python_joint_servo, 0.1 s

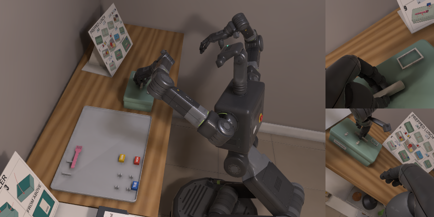R joints 142 76 -63 127 -64 103 -139, 311 -275 282, 0 0 -100, 94 34 0, 96, tips 15 -12 123, 21 106 124, 4 106 125, -13 107 122, -28 104 102. L joints 127 5 -107 85 75 -78 105, 597 -45 95, 7 -11 -99, -93 -36 -3, 7, tips 16 -35 125, 25 -57 126, 7 -58 125, -10 -43 56, -22 -42 51. Torso joints 144. Base. Camera -129 1528 1321, 27 -73 -62, -89 -44 12
right.servo_j([2.471, 1.320, -1.107, 2.210, -1.115, 1.804, -2.426])
right.gripper.move(0.096)
right.move_thumb(0.015, -0.012, 0.123)
right.move_index(0.021, 0.106, 0.124)
right.move_middle(0.004, 0.106, 0.125)
right.move_ring(-0.013, 0.107, 0.122)
right.move_little(-0.028, 0.104, 0.102)
left.servo_j([2.212, 0.094, -1.870, 1.486, 1.312, -1.367, 1.841])
left.gripper.move(0.007)
left.move_thumb(0.016, -0.035, 0.125)
left.move_index(0.025, -0.057, 0.126)
left.move_middle(0.007, -0.058, 0.125)
left.move_ring(-0.010, -0.043, 0.056)
left.move_little(-0.022, -0.042, 0.051)
torso.move(0.144)
base.move(0.000, 0.000, 0.000)

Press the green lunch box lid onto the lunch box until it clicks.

right.servo_j([2.470, 1.320, -1.108, 2.210, -1.116, 1.804, -2.427])
left.servo_j([2.203, 0.107, -1.868, 1.500, 1.298, -1.350, 1.858])
left.gripper.move(0.000)
left.move_thumb(0.019, -0.049, 0.120)
left.move_index(0.022, -0.050, 0.124)
left.move_middle(0.006, -0.052, 0.122)
left.move_ring(-0.011, -0.042, 0.056)
left.move_little(-0.021, -0.041, 0.052)
